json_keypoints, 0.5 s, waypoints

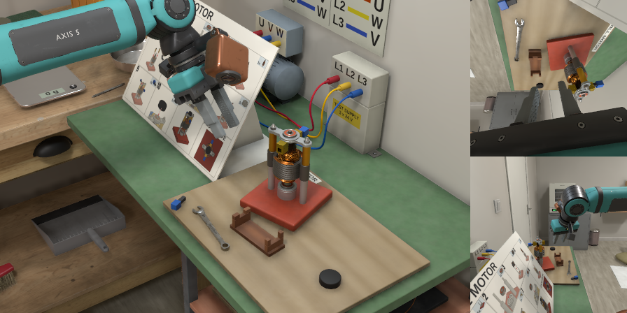R 584 17 194, 29 -46 -84, 84 55 -1, 33. Camera 175 -961 853, 33 76 -56, 92 -40 0
{"arm": {"points": [549.1, 71.8, 294.7, 562.0, 2.3, 194.1, 606.5, 31.3, 193.8]}}

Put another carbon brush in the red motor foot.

{"arm": {"points": [456.7, 56.8, 252.7, 517.9, 3.1, 160.6, 537.7, 52.4, 160.4]}}
